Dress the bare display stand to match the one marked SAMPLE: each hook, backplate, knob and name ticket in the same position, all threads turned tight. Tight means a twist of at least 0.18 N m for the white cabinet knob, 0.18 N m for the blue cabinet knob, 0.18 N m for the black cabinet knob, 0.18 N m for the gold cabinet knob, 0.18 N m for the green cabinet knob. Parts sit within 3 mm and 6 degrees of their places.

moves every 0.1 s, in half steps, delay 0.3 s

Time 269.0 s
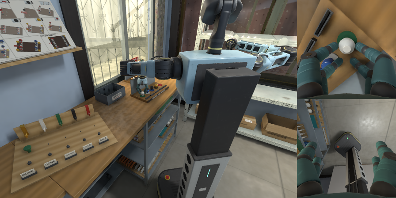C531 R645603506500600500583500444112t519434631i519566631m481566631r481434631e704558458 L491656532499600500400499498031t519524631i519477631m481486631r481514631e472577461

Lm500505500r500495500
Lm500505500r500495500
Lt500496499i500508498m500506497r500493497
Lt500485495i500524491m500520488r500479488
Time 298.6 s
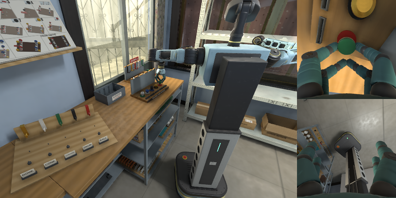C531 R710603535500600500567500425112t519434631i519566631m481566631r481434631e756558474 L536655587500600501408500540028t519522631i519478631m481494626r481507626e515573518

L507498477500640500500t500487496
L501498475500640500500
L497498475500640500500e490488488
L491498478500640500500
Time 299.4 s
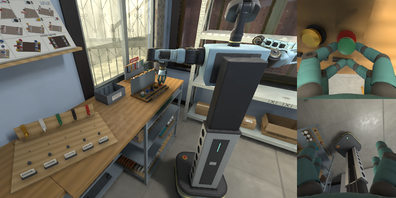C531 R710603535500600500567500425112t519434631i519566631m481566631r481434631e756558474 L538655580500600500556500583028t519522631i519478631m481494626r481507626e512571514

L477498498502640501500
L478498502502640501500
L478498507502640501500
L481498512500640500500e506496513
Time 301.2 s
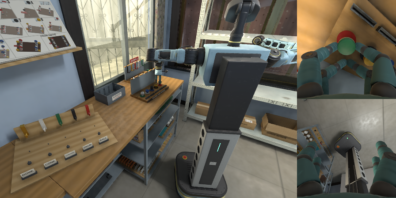C531 R709603535500600500567500425112t519434631i519566631m481566631r481434631e756558474 L529655583500600500492500400028t519522631i519478631m481494626r481507626e512571514

L511498489500420500500t500505500i500495500m500485504r500514504
L510500485500384500500t500501500i500499500m500486503r500514503
L509500482500366500500m500490502
L510498485501360498500t500498500m500494501r500506501e497494497
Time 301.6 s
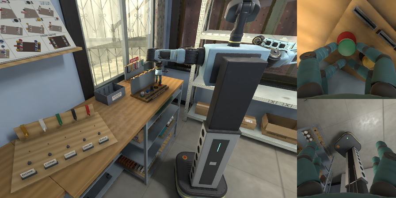C531 R710603535500600500567500425112t519434631i519566631m481566631r481434631e756558474 L530655583500600500502500400037t519527631i519474631m481489627r481511627e512571513

L512498485501360498500m500496501
L514498490501360498500
L517500494500360500500
L518500498500360500500r500501501
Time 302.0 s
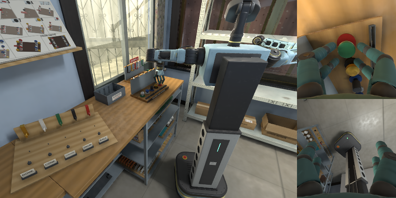C531 R710603535500600500567500425112t519434631i519566631m481566631r481434631e756558474 L531655580500600500571500430039t519528631i519472631m481476630r481524630e511571512

L517498500500362500500
L516498504501362498500
L512498507501362498500
L511500511500360500500e511500517
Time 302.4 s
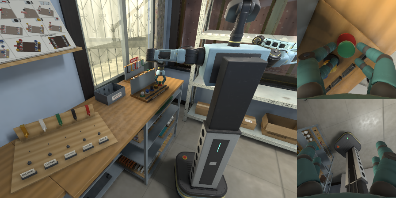C531 R710603535500600500567500425112t519434631i519566631m481566631r481434631e756558474 L534655579500600500600500510038t519527631i519473631m481474631r481526631e511571512

L508498512500360500500
L505498515500360500500
L501498513500360500500
L499498515500362500500
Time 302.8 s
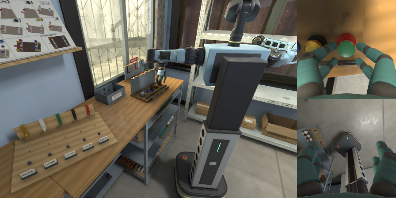C531 R710603535500600500567500425112t519434631i519566631m481566631r481434631e756558474 L537655581500600500557500582038t519527631i519473631m481473631r481527631e512572513

L495500513500362500500
L491498512500360500500
L488498508500360500500e507498511
L487498506502360501500
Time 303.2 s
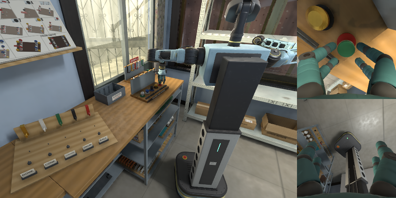C531 R710603535500600500567500425112t519434631i519566631m481566631r481434631e756558474 L537655584500600500473500596038t519527631i519473631m481473631r481527631e514573516

L485498505502362501500
L483500500501362498500
L484500496501362498500
L481500493501360498500
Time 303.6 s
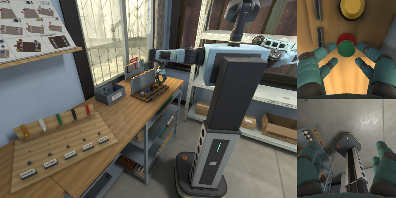C531 R710603535500600500567500425112t519434631i519566631m481566631r481434631e756558474 L535655586500600500409500541038t519527631i519473631m481473631r481527631e515573517

L481498495500360500500
L482498496500386500500
L489498496500434500500
L495498496500474500500
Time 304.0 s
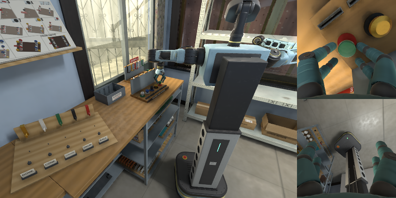C531 R710603535500600500567500425112t519434631i519566631m481566631r481434631e756558474 L532655586500600500410500457038t519527631i519473631m481473631r481527631e514573516

hold
hold
hold
Lt500495500i500505500m500505500r500494500
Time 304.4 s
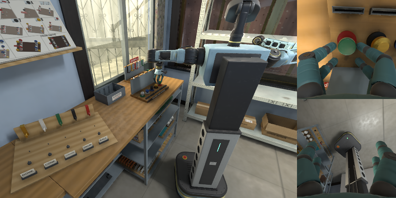C531 R710603535500600500567500425112t519434631i519566631m481566631r481434631e756558474 L530655586500600500442500418038t519527631i519473631m481473631r481527631e513573515

hold
Lt500495500i500505500m500505500r500494500
Lt500501500i500505500m500505500r500496500
Lt500494498i500509497m500508498r500491497
Lt500487496i500519493m500517494r500482493
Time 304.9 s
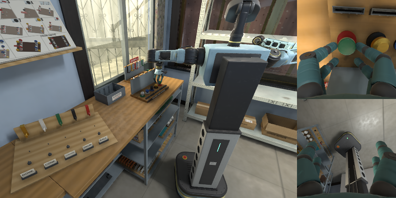C531 R710603535500600500567500425112t519434631i519566631m481566631r481434631e756558474 L530655585500600500443500418033t519524631i519476631m481476631r481523631e513573515

Lt500481493i500526489m500523490r500476489
Lm500518492r500482492
L504498501500526500500t500481493i500526489
L511498506500574500500e508498512
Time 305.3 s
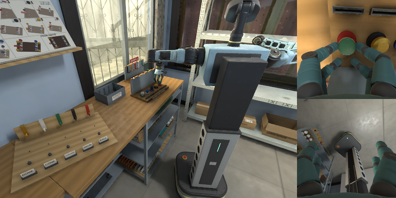C531 R710603535500600500567500425112t519434631i519566631m481566631r481434631e756558474 L530655586500600500443500418029t519523631i519478631m481485629r481514629e513573515

L515498510500614500500e511498515
L521498508500634500500e512496519
L524498505502640501500
L524498498502642501500
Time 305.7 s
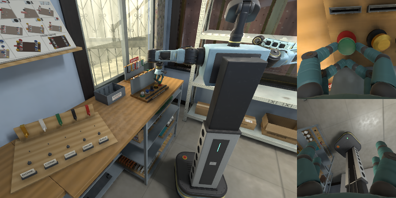C531 R709603535500600500567500425112t519434631i519566631m481566631r481434631e756558474 L530655586500600500429500429028t519522630i519478631m481494626r481505626e514573516

L524498494500642500500
L521500489499642502500
L518500486499640502500
L515498482500640500500
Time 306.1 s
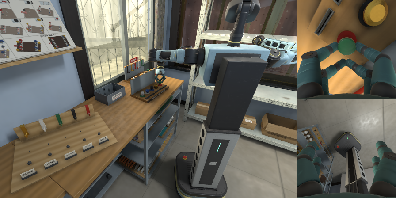C531 R710603535500600500567500425112t519434631i519566631m481566631r481434631e756558474 L534655587500600501400500507028t519522630i519478631m481494626r481505626e515573518

L512498479500640500500
L507498477500642500500
L503500475502642501500t500482495m500509496e490490488
L497498475500642500500
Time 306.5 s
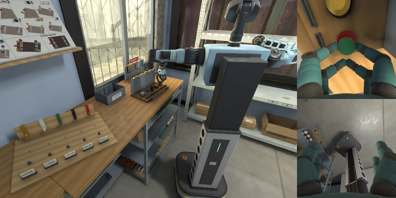C531 R710603535500600500567500425112t519434631i519566631m481566631r481434631e756558474 L538655585500600500442500581028t519522630i519478631m481494626r481505626e515573517

L491498478500640500500
L488500481500640500500t500484495i500524491m500507497r500493497
L483500483500640500500t500486495i500522492m500505498r500496498
L480500486500642500500t500488496i500519493m500502499r500498499
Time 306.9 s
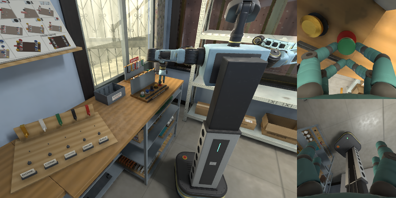C531 R710603535500600500567500425112t519434631i519566631m481566631r481434631e756558474 L538655581500600501526500596028t519522631i519478631m481493626r481505626e513572514

L478500492500642500500t500489497i500517494m500501500r500499500
L477500498500642500500t500490497i500516495m500499500r500500501
L478500502500642500500r500501500e499494497
L478500507500640500500t500491497i500516495e502494505
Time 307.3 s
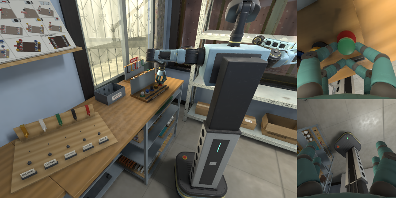C531 R710603535500600500567500425112t519434631i519566631m481566631r481434631e756558474 L536655578500600500591500541028t519522631i519478631m481493627r481506626e511571511

L481500512501640503500i500515495r500501500
L485500516501642503500t500490497i500516495r500499500
L489500519500642500500t500487496i500519493m500504498r500496498
L494500521500642500500t500485495i500522492m500506497r500493497
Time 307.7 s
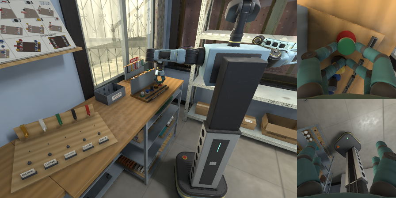C531 R710603535500600500567500425112t519434631i519566631m481566631r481434631e756558474 L532655578500600500590500456029t519522631i519477631m481492627r481507627e510571511

L497500518500614500500
L500500511502568501500r500495498
Lm500505498
hold
